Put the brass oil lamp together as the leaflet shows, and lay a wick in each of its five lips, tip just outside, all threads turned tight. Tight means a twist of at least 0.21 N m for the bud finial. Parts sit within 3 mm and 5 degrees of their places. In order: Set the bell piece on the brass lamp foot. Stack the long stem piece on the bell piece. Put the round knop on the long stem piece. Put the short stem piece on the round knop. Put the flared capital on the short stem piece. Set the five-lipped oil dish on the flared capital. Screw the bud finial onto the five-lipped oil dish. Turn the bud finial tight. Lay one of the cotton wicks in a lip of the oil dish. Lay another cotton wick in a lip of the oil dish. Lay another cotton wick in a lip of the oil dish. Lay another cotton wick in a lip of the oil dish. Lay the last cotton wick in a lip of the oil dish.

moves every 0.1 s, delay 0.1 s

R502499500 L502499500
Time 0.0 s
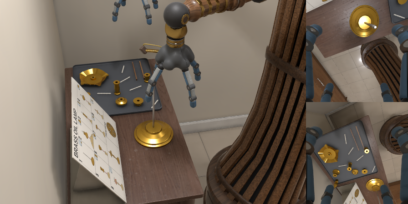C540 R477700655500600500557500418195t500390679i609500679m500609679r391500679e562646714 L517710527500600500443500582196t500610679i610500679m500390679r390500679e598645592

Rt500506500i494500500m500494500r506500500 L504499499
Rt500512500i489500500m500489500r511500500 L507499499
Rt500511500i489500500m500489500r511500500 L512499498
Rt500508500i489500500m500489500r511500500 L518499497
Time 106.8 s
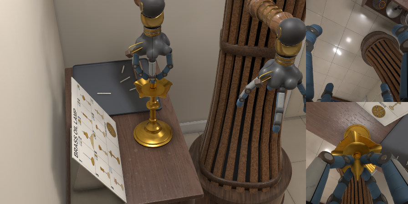C540 R498708541501600500506499600026t500477677i523499678m501523678r478500677e467635640 L600710501500600500401500514196t500610679i610500679m500390679r390500679e598651604

R502498501500549500500t500515492i475501485m499475485r523499486
R502498501500552500500t500517490i472501482m499472482r526499484
R502498501500553501500i472501482
R502498501500553501500
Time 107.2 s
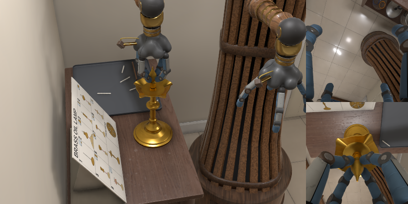C540 R498708541501600500568499573025t500478677i523499677m501522677r478500677e477647642 L600710501500600500401500514196t500610679i610500679m500390679r390500679e598651604

R502498501500553500500e540536496
R502498501500553500500
R502498501501553501500
R502498500501551501500
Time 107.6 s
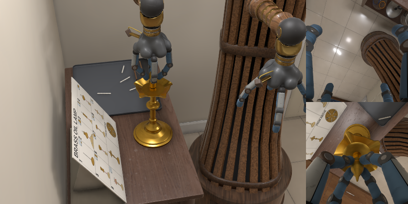C540 R498708541501600499600499501025t500478677i523499677m501522677r478500677e495663642 L600710501500600500401500514196t500610679i610500679m500390679r390500679e598651604

R502498501500549500500
R503498501500547500500e524514491
R503498501501546500500e505503495
R502498501501546500500e499500497
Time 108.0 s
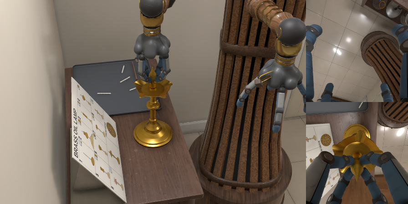C540 R498708541501600499574499432025t500478677i523499677m501522677r478500677e510673638 L600710501500600500401500514196t500610679i610500679m500390679r390500679e598651604

R503498501500546500500e499500498
R503498501500546500500e499500498
R503498500500545500500e499500498
R503498500500545500500i472502482r526499483e498499498
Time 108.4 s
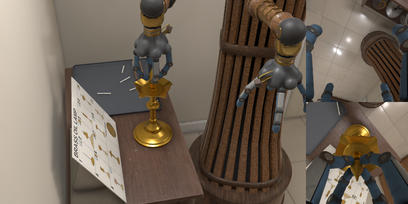C540 R498708541500600500520500402025t500478677i523499677m500522677r478500677e510673638 L599710501500600500401500514196t500610679i610500679m500390679r390500679e598651604

R503498500500546500500e498499499
R503498500500546500500e498500499
R502498500499545500500e499500499
R502498500499545500500e499500499
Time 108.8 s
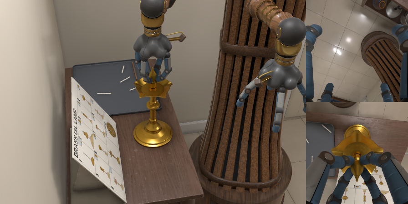C540 R498708541500600500445500417025t500478677i522499677m500522677r478500677e510673638 L600710501500600500401500514196t500610679i610500679m500390679r390500679e598651604

R502498500500546500500e498499499
R502498500500546500500e497499499
R502498500499545500500e498499500
R502498500499545500500e498499500
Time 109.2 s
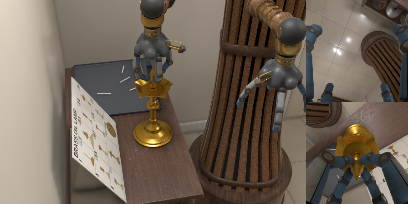C540 R498708541500600501404500472025t500478677i522499677m500522677r478500677e510673638 L600710501500600500401500514196t500610679i610500679m500390679r390500679e598651604

R502498500500546500500e498499499
R502498500500546501500e498499498
R502498500499545501500e498500499
R502498500499543500500e498500500
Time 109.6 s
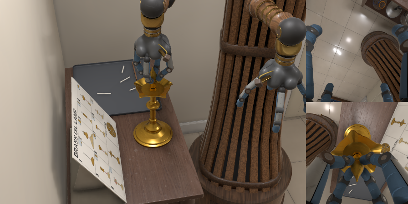C540 R498708541500600501409500541025t500478677i522499677m500522677r478500677e510673638 L600710501500600500401500514196t500610679i610500679m500390679r390500679e598651604

R502498500500537500500e498499499
R502498500500527500500t500517490i471502482m500471482r527499483e498499499
hold
R502498500499503501500
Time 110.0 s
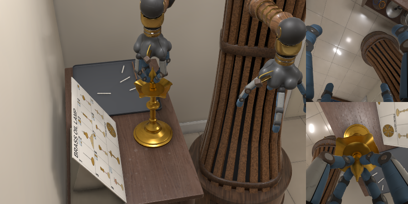C540 R498708541500600501444500583025t500478677i522500677m500522677r478500677e509673638 L599710501500600500401500514196t500610679i610500679m500390679r390500679e598651604

hold
R502498500500499500500
hold
hold
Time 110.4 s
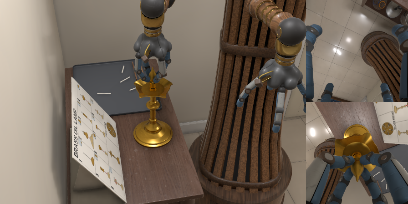C540 R498708541500600501447500585025t500478677i522500677m500522677r478500677e510673638 L600710501500600500401500514196t500610679i610500679m500390679r390500679e598651604

Rt500509495i483501491m500483491r516499492e494496501
Rt500501499i498500499m500498499r502500499e489493503
Rt500499500i501500500m500501500r499500500e487493503
R502498501500498500500t500498500i501500500m500501500r499500500e488494502
